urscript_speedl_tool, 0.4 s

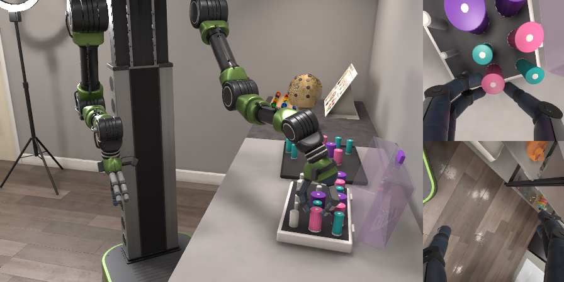R -302 604 1153, 21 87 -45, 37 -49 -79, 126, tips 0 -75 146, 12 74 147, -12 74 147. L 286 531 959, -2 100 0, 76 1 -65, 27, tips 0 23 145, 12 -24 146, -12 -18 146. Base. Camera 636, 0 33 94, 100 0 0

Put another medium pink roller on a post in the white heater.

speedl(in_tool([0.000, 0.000, 0.000, 0.00, 0.00, 0.00]), a=5) # right
rq_move(0) # right
set_thumb([0.000, 0.000, 0.000]) # right
set_index([0.000, 0.000, 0.000]) # right
set_middle([0.000, 0.000, 0.000]) # right
speedl(in_tool([0.041, -0.018, -0.037, 0.01, 0.00, -0.08]), a=5) # left
rq_move(183) # left
set_thumb([0.000, 0.011, 0.001]) # left
set_index([0.000, -0.007, 0.000]) # left
set_middle([0.000, -0.015, 0.000]) # left
set_base([0.000, 0.000, 0.000])
